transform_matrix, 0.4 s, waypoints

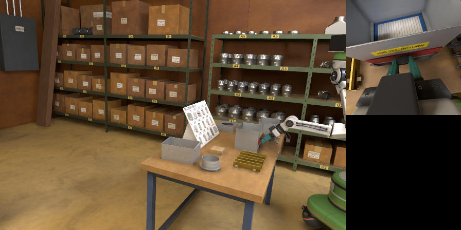R 729 -176 69, 49 -51 -70, -72 -70 1, 29. Base. Camera 1842 1213 604, -30 -93 -22, -95 30 4
matrix: 0.497 -0.715 0.491 0.729 -0.500 -0.699 -0.512 -0.176 0.710 0.009 -0.704 0.069; gripper: 0.029
base: 0.000 0.000 0.000

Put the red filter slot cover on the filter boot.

matrix: 0.494 -0.718 0.491 0.729 -0.499 -0.696 -0.515 -0.176 0.712 0.010 -0.703 0.058; gripper: 0.000
base: 0.000 0.000 0.001
